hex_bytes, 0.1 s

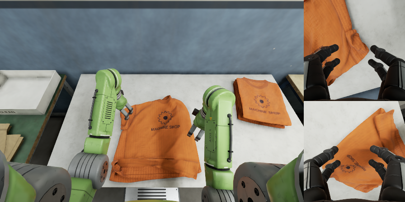R 215 630 247, 0 100 -1, -57 0 -82, 69, tips 19 -43 147, 18 43 146, -18 43 146, -18 -43 146. L -163 652 348, 0 100 -1, -88 0 47, 70, tips 19 43 147, 18 -43 147, -18 -43 147, -18 42 146. Base. Head 0 57. Camera 816, 0 84 54, 100 0 0

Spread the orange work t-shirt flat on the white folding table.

8008008008008008007278008008008008008008008008008008008007798038117FE7FF8D9718800800800800800800800800800800800800800800800800800
